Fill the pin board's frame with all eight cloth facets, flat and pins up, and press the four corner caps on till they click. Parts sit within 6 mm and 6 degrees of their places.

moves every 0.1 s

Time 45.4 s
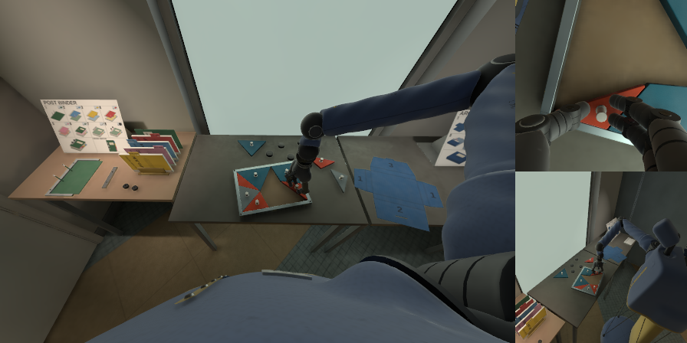C552 R544681362501600503455497589028t500471677i515521678m485522678e641550350

R503476503t500505500
R508474509500501500500
R518479521500504500500t500504500e517486485
R529487532499507500500e521492481
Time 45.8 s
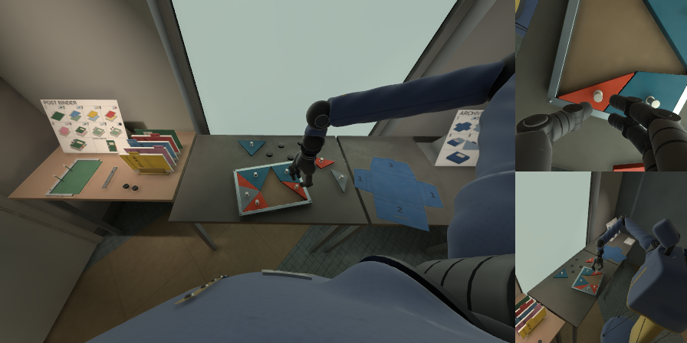C552 R547672366500600504456497590023t500476677i515521678m485522678e645544346

R537493541499510500500e522496480
R541498545499512500500e519500482
R542498547499513500500e517501484
R542499546499514500500e514501487
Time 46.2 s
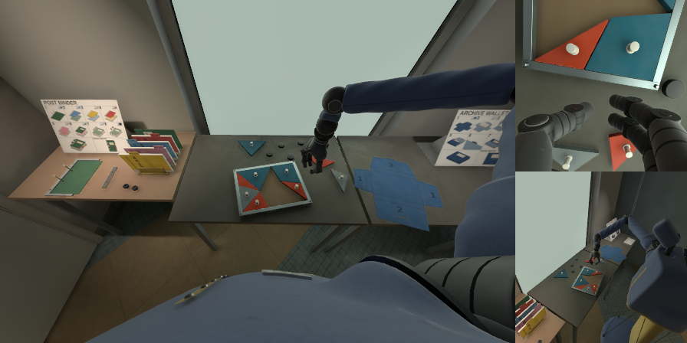C552 R565670386500600501473499596022t500477677i515521678m485522678e653542338

R541498545500513500500e509501491
R538501542500510500500e504502496
R531506534500507500500
R524509527
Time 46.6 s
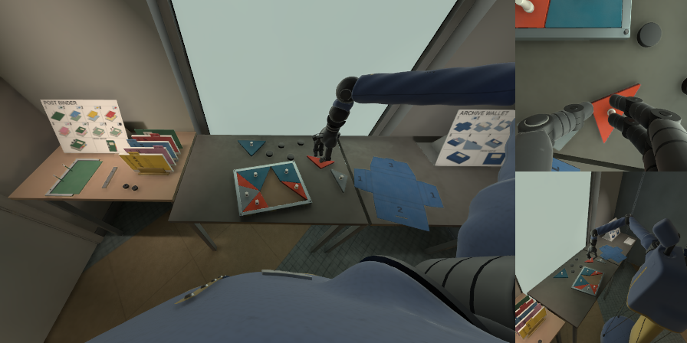C552 R581672404499600499488501599022t500477677i515521678m485522678e655543336

R514511515501501499500
R506509506
hold
R499500499
